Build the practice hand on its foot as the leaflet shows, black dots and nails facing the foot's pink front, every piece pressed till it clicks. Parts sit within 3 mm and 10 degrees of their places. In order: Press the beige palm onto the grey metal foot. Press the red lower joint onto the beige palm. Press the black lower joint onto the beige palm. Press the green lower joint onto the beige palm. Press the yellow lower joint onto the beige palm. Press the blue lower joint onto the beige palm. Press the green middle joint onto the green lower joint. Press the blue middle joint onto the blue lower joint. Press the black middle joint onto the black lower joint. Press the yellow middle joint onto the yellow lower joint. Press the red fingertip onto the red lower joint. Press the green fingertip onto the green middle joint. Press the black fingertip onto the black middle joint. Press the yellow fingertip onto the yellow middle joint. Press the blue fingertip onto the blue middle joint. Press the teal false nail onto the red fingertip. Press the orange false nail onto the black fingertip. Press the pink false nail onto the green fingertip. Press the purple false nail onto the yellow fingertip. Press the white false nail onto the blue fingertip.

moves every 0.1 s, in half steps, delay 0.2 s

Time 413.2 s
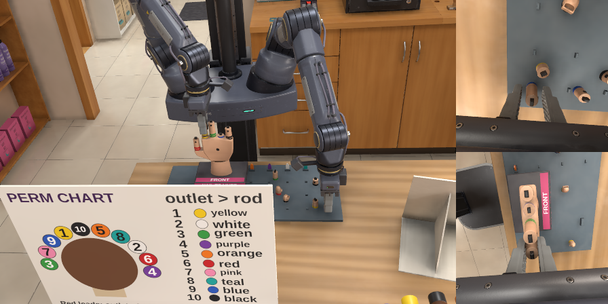C535 R464685545500600500490500401015e423578592 L548725500500600500511500599030e537615557

R500520502
hold
R500514502
R500502502
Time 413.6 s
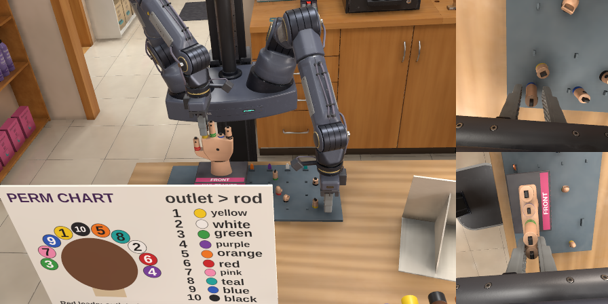C535 R464686545500600500490500401015e423579592 L548725500500600500511500599030e537615557

R500496502
hold
R500496502
hold
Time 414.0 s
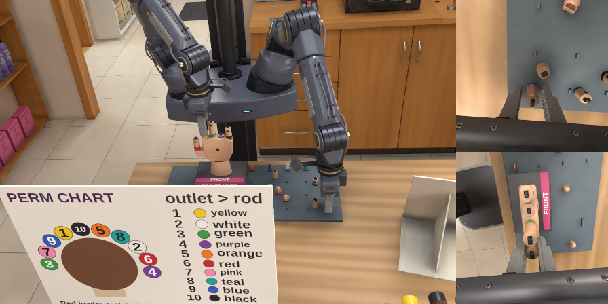C535 R464686545500600500490500401015e423579592 L548725499500600500511500599030e537615557

hold
R500496502500500500513 L500498502500500500471
hold
hold
L498500502
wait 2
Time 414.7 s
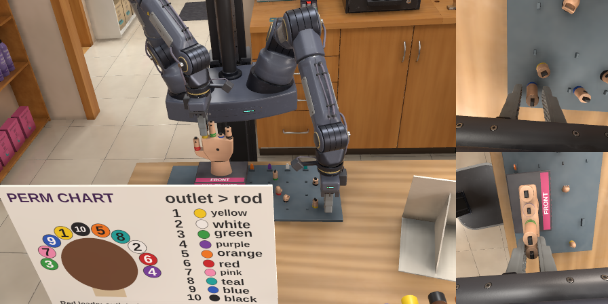C535 R464686545500600500490500401027e423578592 L548725499500600500511500599017e537614557

R498492502 L498488502
R498478502 L498470502
R495454503500498500500 L491446508500514498500
R489430504500494500500 L475426517500540498500
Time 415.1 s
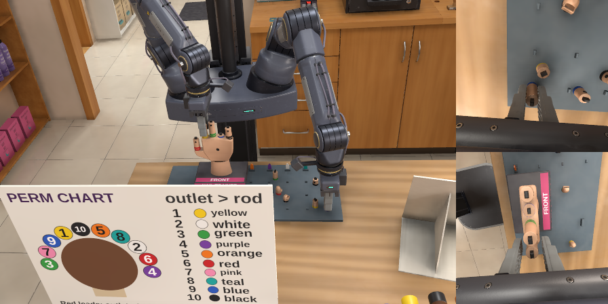C535 R464684545500600500490500401028e423578593 L548724499500600500511500599015e537613558

R457436511500480500500 L455420528500566500500
R410472520500460500500 L441428539500584500500
R377504525500446500500 L431436545502594500500
R365518527500442500500 L426438546502600500500
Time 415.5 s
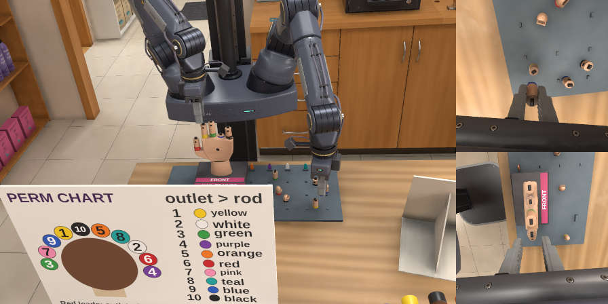C535 R458673547500600500501500400028e415575603 L541709504500600499545500589015e536600567

R375522527500448500500 L424442546502598500500
R393524524500456502500 L424448548502596502500
R418524517500466502500 L424450550502596502500
R447520511500478502500 L422450550500598502500
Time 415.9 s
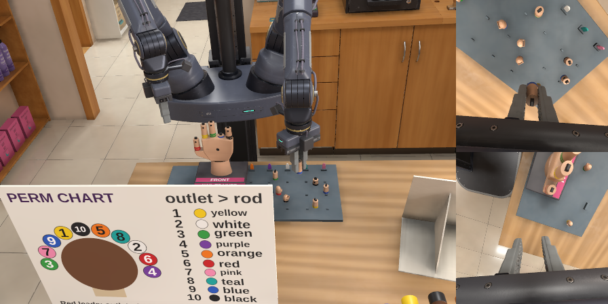C535 R430676552501600500539500408028e405574614 L525696513501600500593499536015e536590576

R473514508 L422452550500594500500
L421452551500596500500
R498500502500500500500 L421454551502598500500
R502498502 L421458551502598500500
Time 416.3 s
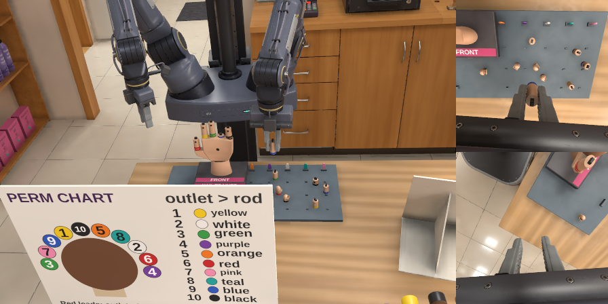C535 R420681554500600500551500414028e404575615 L508686524500600500594499465015e537584584

L419462551500598500500
L421464551500598502500
L421470553502596502500
L424482550502588500500
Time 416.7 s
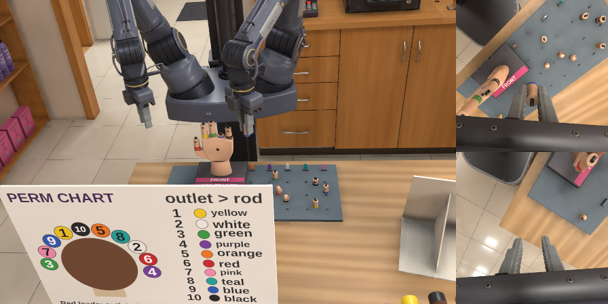C535 R420681554500600500551500414028e404575614 L491677535501600499546499411015e536581587

L441502539500568500500
L464522524500534500500
L488526511
L497514505
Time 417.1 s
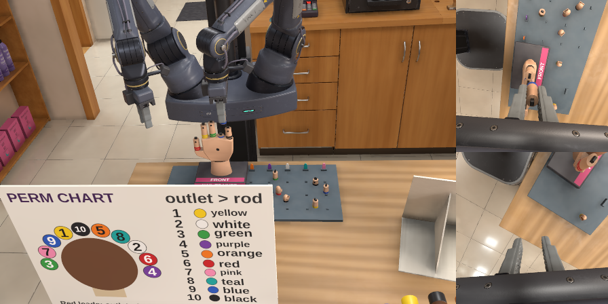C535 R420681554500600500551500414028e404575614 L476675544501600500490500401015e532583585

hold
hold
hold
hold
L504500501
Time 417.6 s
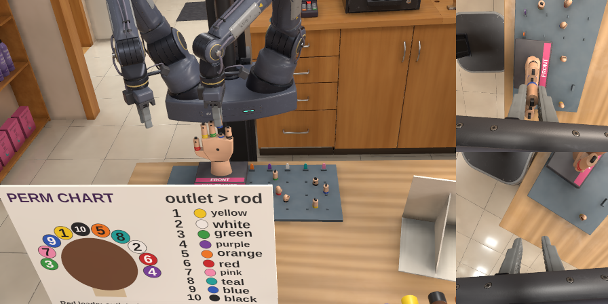C535 R420681554500600500551500414028e404575614 L475678544501600500490500401015e531583585

hold
hold
hold
L503510504
L503524504
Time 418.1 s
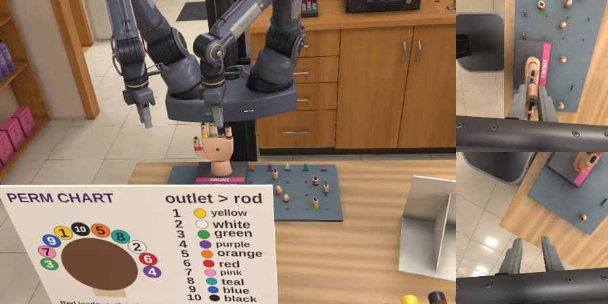C535 R420681554500600500551500414028e404575614 L475678544501600500490500401015e531583585

R502498502 L502524502
L502518502
L500514502
L500514502
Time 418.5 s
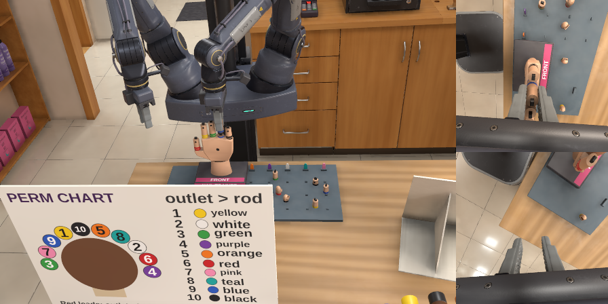C535 R420680554500600500551500414028e404575614 L476683544501600500490500401015e530584583

L502516502
L502520502
L502524502
L502524502
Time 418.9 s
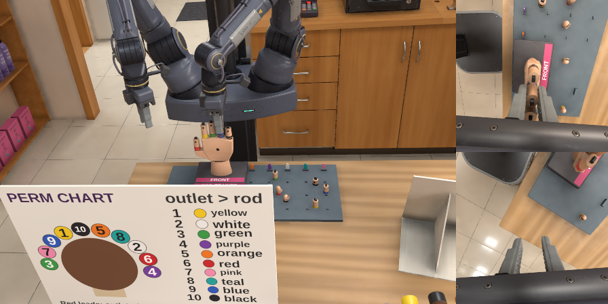C535 R420680554500600500551500414028e404575614 L475685544500600500490500401015e530585582

L502522502
hold
L502510502
L502500502
L502498502
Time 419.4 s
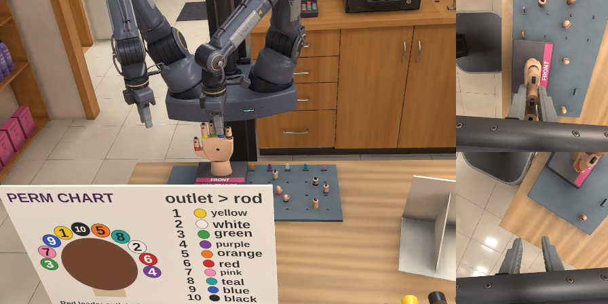C535 R420681554500600500551500414028e404575614 L475685544500600500490500401015e530585582

hold
hold
hold
L502498502500500500513
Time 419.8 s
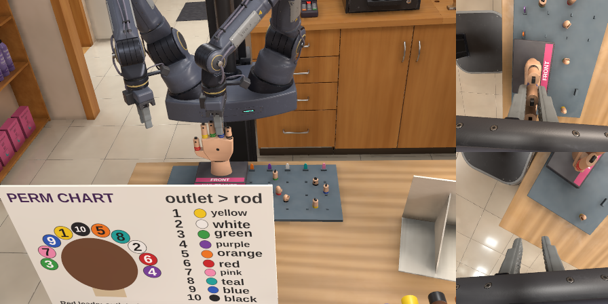C535 R420680554500600500551500414028e404575614 L475685544500600500490500401015e530585582

hold
hold
hold
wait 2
L500496502
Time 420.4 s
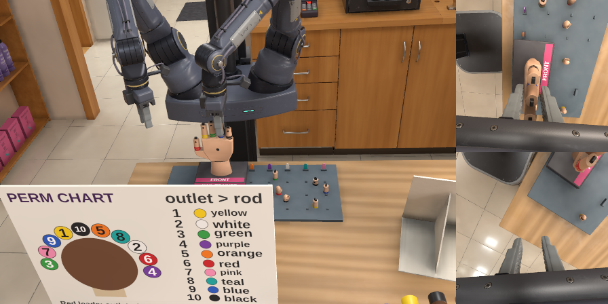C535 R420680554500600500551500414028e404575614 L476685544500600500490500401028e530585582

L500484502
R503498505 L502468502
R516488517498496500500 L508444500498496500500
R534478528498492500500 L522430496498488500500
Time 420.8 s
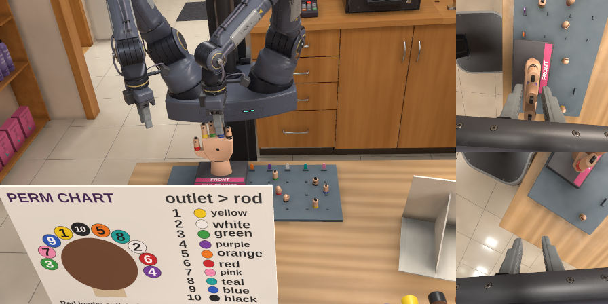C535 R420680554500600500551500414028e404575615 L476682544500600500490500401028e531584583

R575480530500484500500 L559456480500464500500
R613490522500474500500 L600494461500440502500
R637504509500470500500 L623518451500430500500
R637516501500472500500 L621524453500432500500
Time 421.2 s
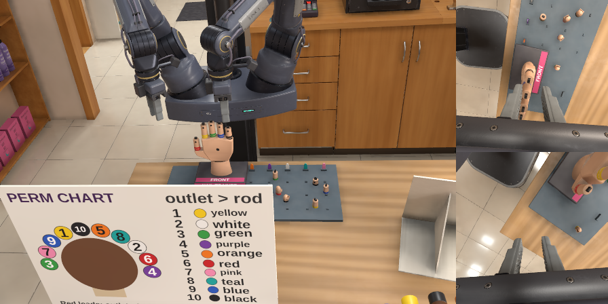C535 R435677559500600500561500421028e405574616 L488673539500600500516500401028e538581589

R635524493500472500500e551516408 L619526453500434500500
R638530486500470500500 L623530453500434500500
R635536481500472498500 L621532453500436500500
R632540477500472498500 L619536453500438498500
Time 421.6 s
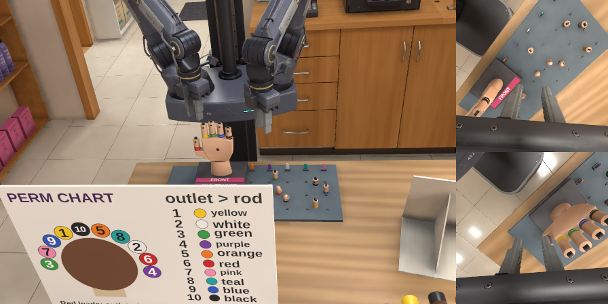C535 R464682558499600500577501436028e416577598 L514679528500600500562500421028e546582589

R629546474500474498500 L619540453500438498500
R624550469500474498500 L614544456500442500500
R619560462500474498500 L600548461498448500500
R611568455500476498500e594578430 L581548469498458498500
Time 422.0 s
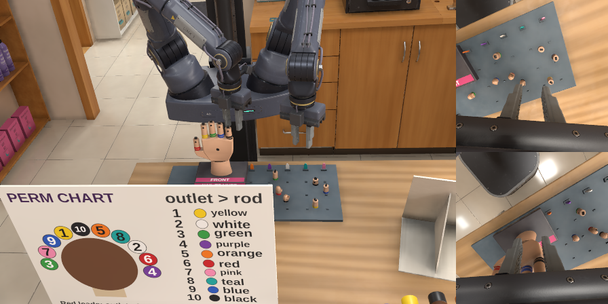C535 R492692552499600500588501452028e437586581 L539688518499600501590501457028e551587583

R590578451498482498500e581586439 L549538480500478498500
R571586447498486498500 L523530491
R538574458 L506514499
R513558473
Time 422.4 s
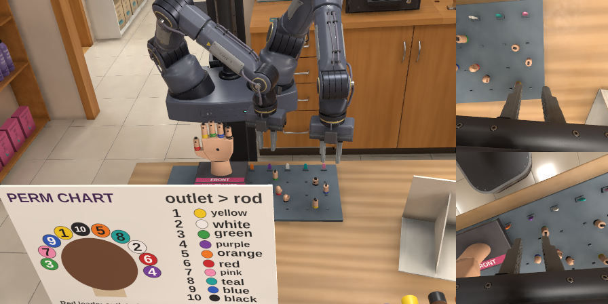C535 R513708542499600500594501466028e455603568 L552697513500600501597500475028e554593577

R497528486
R497508495 L496498503
hold
R498500500500498500500
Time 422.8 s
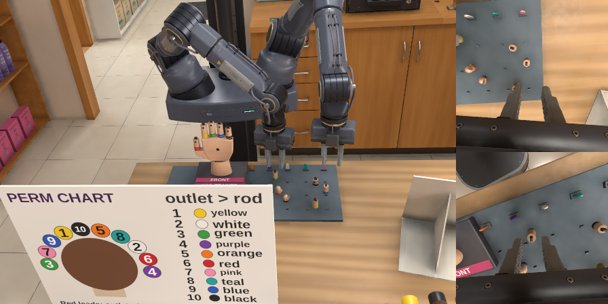C535 R515716538500600500594500466028e459609565 L552698513500600500597500475028e554593577

hold
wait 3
R496498503 L496498503
R496496501 L495498503
R496498501
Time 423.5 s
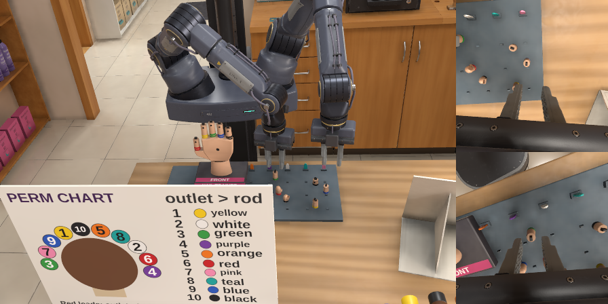C535 R515716538500600500594500467028e459609564 L552698513500600500597500475028e554593577

hold
hold
hold
R498512502500502500500
R498528502500504500500
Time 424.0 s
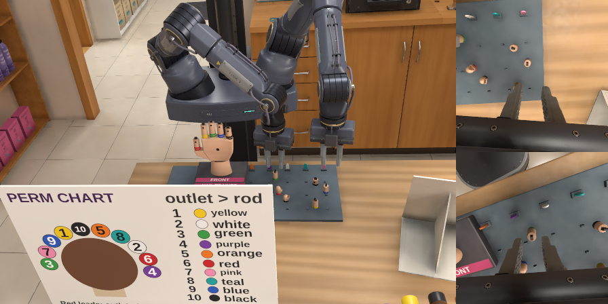C535 R514716538500600500594500467028e458609564 L552698513500600500597500475028e554593577

R498536502
R498534502
R496530503
R498522500
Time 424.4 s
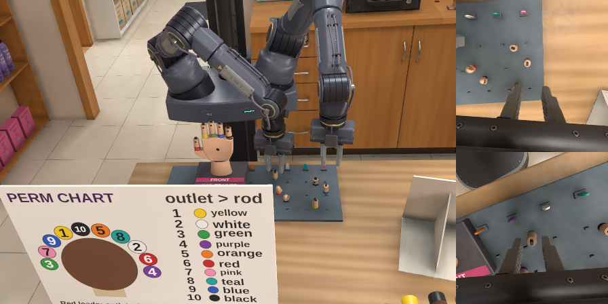C535 R515722538500600500594500465028e461613563 L552698513500600500597500475028e554593577

R498510500
hold
R498498502
hold
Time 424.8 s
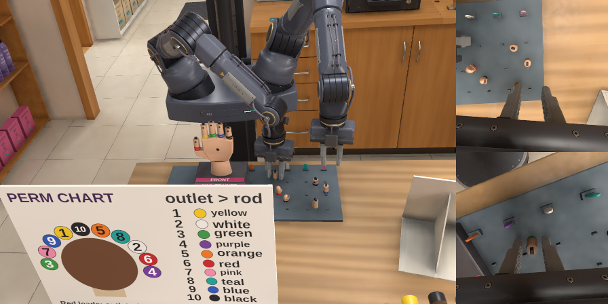C535 R514726538500600500594500465028e462615562 L552698513500600500597500475028e554593577

R498498502500500500472
hold
hold
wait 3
R498496502
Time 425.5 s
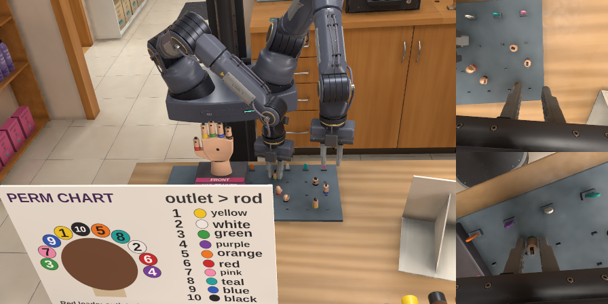C535 R514726538500600500594500465015e462615562 L552698513500600500597500475028e554593577

R498478502
R496452503500498498500 L496500503
R491416504500488498500 L496508509
R482386504500476500500e449442519 L493524516
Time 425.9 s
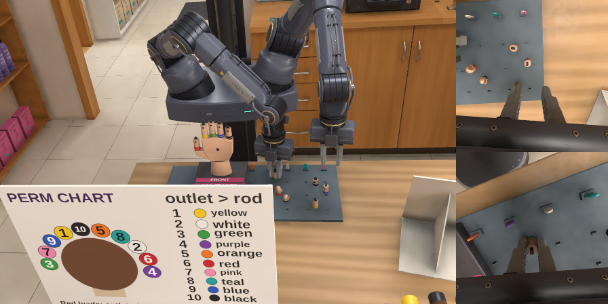C535 R514723538500600500594500465015e460612564 L552698513500600500597500475028e554593577

R465374507500454502500e431438520 L491556524
R447384511500436502500e418446521 L489582527
R437394511500422500500 L492574520
R429404512500414500500 L496548509
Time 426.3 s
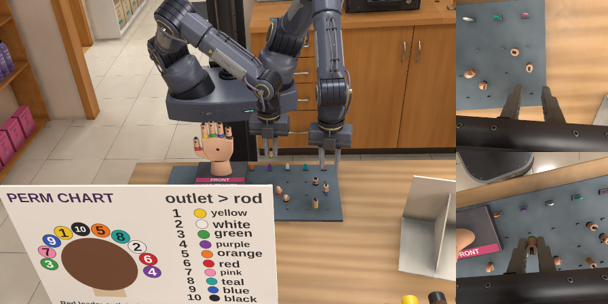C535 R509700539500600500600500491015e446598568 L550707517500600500597500475028e553596573

R421412514500408502500 L497522505
R417422515500406502500 L498506502
R413430516500404502500
R411438516500404502500e413484534
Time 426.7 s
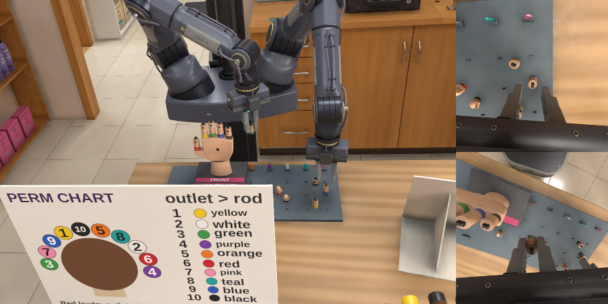C535 R494679541501600499585500552015e426590575 L550717518500600500597500475028e553599571

R413448514500402502500e417490535
R419460512500408502500e428494535
R443488512500440502500
R469510506500474500500
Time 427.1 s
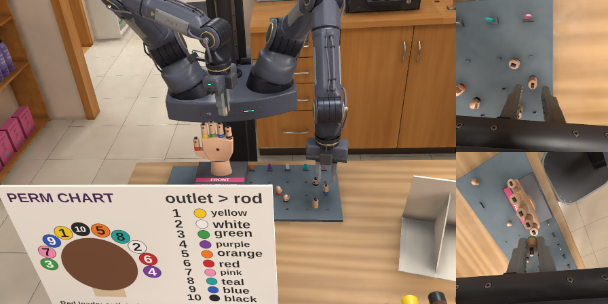C535 R476667544500600499530501595015e409587584 L549717518500600500597500475028e553599570

R486512503
R496504503500498500500
hold
hold
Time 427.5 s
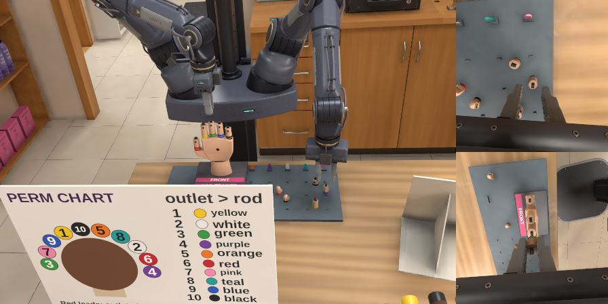C535 R470668545500600500511500599015e406587585 L549717518500600500597500475028e553599570

hold
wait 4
R500514502 L500514502498504500500
R500526502 L502528502498510500500
R500524500 L502534502
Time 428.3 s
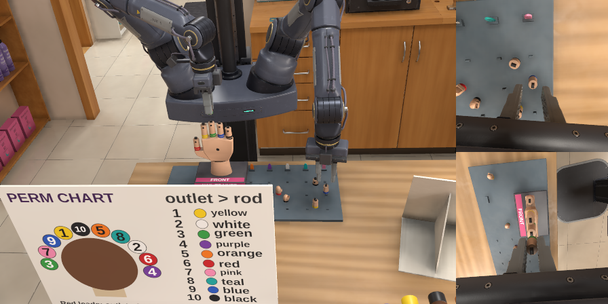C535 R470669545500600500511500599015e406587585 L550718518500600500597500474028e553600570

R498516500 L500532502500502500500
R498514502 L498528502
R499514504 L500520502
R498514502 L500510502
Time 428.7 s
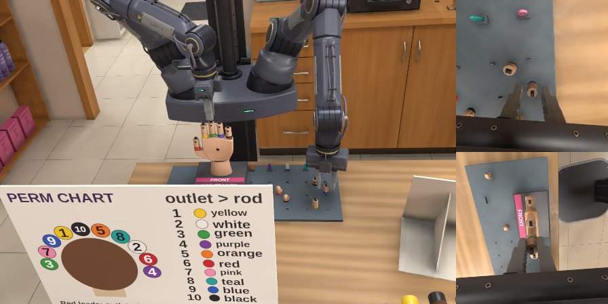C535 R470674545500600500511500599015e406589583 L550725518500600500596500471028e554604567

R498518502
R498524502
R498524502
R499520504
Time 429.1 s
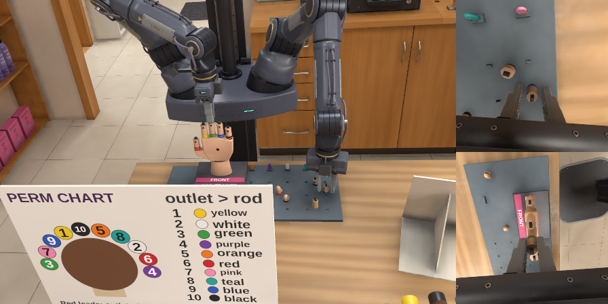C535 R470675545500600499510501599015e406589582 L550726518500600500596500471028e554605566

hold
R496508503
R496496503
R498494502
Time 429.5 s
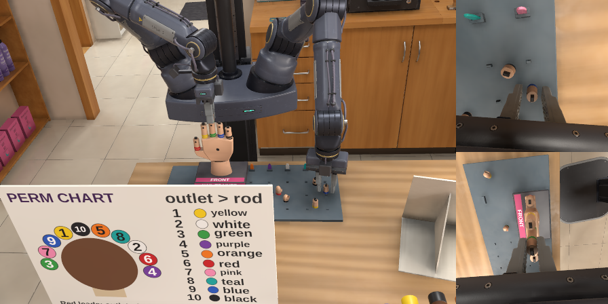C535 R470676545500600499510501599015e406589582 L550727518500600500596500471028e554606566

hold
hold
hold
R498494502500500500514 L500498502500500500472
